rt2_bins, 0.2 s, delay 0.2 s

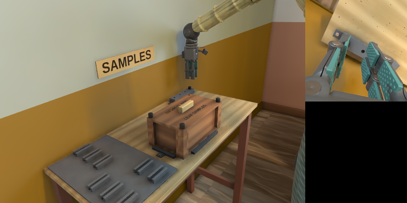R 839 -496 112, -1 1 -100, -29 96 1, 32. Camera 125 539 507, 65 -65 -40, -73 -68 -6

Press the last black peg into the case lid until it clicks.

0 128 127 124 128 128 128 183
